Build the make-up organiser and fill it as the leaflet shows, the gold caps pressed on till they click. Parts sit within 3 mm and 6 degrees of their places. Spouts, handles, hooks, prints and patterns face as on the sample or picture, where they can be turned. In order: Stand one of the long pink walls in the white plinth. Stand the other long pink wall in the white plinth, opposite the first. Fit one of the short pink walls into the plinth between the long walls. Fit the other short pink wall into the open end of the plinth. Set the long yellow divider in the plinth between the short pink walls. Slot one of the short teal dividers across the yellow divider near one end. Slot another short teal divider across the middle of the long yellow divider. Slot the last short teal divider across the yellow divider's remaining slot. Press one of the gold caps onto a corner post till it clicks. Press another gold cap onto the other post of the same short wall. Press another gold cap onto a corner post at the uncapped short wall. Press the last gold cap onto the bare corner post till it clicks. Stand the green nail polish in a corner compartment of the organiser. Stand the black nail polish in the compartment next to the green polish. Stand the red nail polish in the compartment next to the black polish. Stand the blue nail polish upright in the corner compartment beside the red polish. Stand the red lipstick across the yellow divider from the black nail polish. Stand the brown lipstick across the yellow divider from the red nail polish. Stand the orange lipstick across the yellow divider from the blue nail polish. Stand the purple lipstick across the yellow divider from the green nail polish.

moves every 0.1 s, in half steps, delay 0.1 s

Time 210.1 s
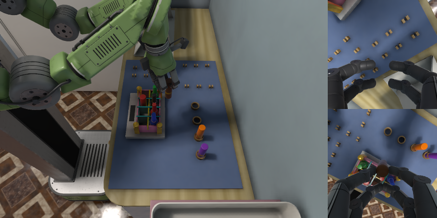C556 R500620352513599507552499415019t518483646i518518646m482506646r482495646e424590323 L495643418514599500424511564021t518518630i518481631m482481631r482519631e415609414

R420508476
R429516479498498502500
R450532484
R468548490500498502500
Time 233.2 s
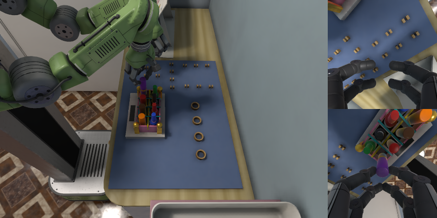C556 R483633373490599509427499432018t518483646i518518646m482505646r482495646e425593329 L496643418514599500424511564021t518518630i518481631m482481631r482519631e415609414

R498508500502500498500
R498516500
R498524498
R498532498
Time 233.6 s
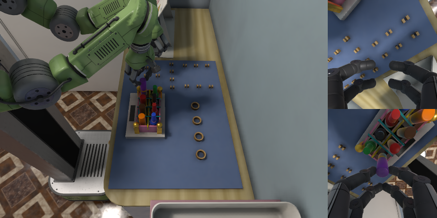C556 R483636373491599510427500432018t518483646i518518646m482505646r482495646e425596329 L496643418514599500424511564021t518518630i518481631m482481631r482519631e415609414

R498538498
R498536498
R498532498
R498522500
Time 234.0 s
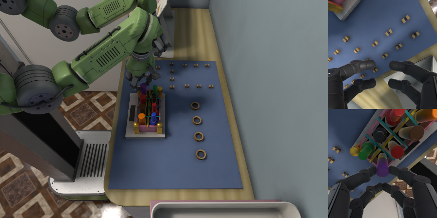C556 R483642373491599510427500432018t518483646i518518646m482505646r482495646e424599328 L496643418514599500424511564021t518518630i518481631m482481631r482519631e415609414

R498512500500500498500
hold
R498500498
hold
